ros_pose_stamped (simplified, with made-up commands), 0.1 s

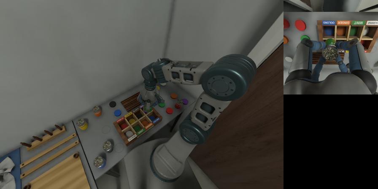R 385 -30 172, 1 -1 -100, 44 90 0, 45, tips 0 -33 157, 32 0 157, 0 31 157, -33 0 157. Base. Camera 13 139 756, 61 -20 -77, -31 -95 0
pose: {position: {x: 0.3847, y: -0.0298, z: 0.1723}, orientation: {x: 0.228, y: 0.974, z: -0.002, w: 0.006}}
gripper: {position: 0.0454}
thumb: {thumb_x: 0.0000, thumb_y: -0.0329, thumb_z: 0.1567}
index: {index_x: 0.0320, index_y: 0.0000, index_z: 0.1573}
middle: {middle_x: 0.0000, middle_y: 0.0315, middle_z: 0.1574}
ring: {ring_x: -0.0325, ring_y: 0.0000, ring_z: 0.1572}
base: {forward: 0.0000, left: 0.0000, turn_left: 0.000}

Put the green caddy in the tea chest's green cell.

pose: {position: {x: 0.3527, y: 0.0174, z: 0.1774}, orientation: {x: 0.227, y: 0.974, z: 0.000, w: 0.001}}
gripper: {position: 0.0308}
thumb: {thumb_x: 0.0000, thumb_y: -0.0181, thumb_z: 0.1508}
index: {index_x: 0.0080, index_y: 0.0000, index_z: 0.1468}
middle: {middle_x: 0.0000, middle_y: 0.0064, middle_z: 0.1459}
ring: {ring_x: -0.0086, ring_y: 0.0000, ring_z: 0.1468}
base: {forward: 0.0001, left: 0.0000, turn_left: 0.000}
